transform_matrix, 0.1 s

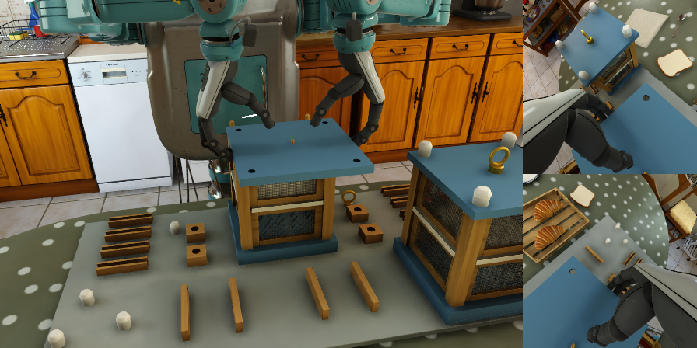R 515 -5 307, 0 58 -81, -1 -81 -58, 70, tips 15 4 124, 21 89 125, 4 89 125. L 518 152 306, -1 -54 -84, 0 -84 54, 70, tips 15 -4 125, 21 -89 125, 4 -90 125. Base. Camera 1161 -86 591, -87 14 -48, 17 98 -3
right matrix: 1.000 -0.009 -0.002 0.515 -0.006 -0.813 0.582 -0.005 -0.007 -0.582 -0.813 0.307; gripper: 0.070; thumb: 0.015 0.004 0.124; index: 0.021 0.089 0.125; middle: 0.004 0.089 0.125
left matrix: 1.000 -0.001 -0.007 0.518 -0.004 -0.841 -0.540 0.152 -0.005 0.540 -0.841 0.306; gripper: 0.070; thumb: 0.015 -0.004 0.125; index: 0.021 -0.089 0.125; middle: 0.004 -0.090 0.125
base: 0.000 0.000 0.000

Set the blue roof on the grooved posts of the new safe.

right matrix: 1.000 0.001 -0.002 0.511 0.002 -0.802 0.598 0.003 -0.001 -0.598 -0.802 0.309; gripper: 0.055; index: 0.021 0.079 0.126; middle: 0.004 0.079 0.124
left matrix: 1.000 -0.009 -0.005 0.514 -0.010 -0.830 -0.558 0.144 0.001 0.558 -0.830 0.308; gripper: 0.056; thumb: 0.016 -0.004 0.125; index: 0.021 -0.078 0.125; middle: 0.004 -0.079 0.124
base: -0.046 0.000 0.000
